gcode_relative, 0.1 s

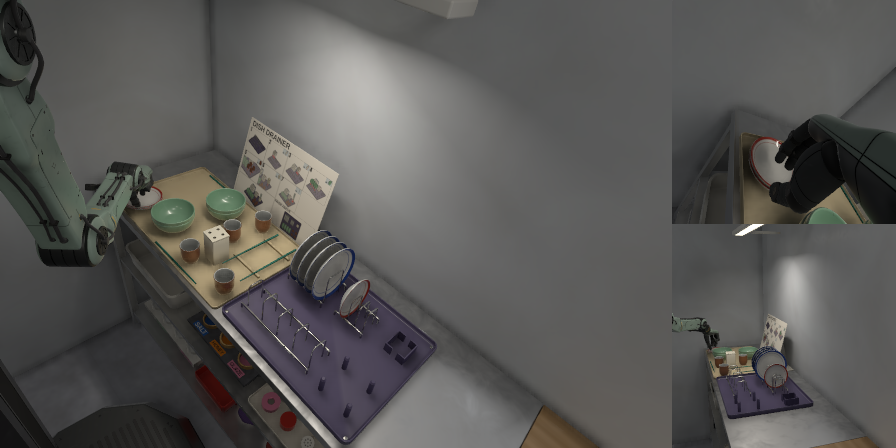R 374 510 874, 11 20 -97, 47 86 23, 29, tips 19 32 149, 31 80 150, 8 80 150, -13 49 80. Base. Camera 60 -622 1729, 59 51 -63, 74 -65 16

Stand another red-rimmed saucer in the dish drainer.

G91 G1 X0.1 Y0.7 Z-4.7 A0.0 B0.0 C0.0 S29.3
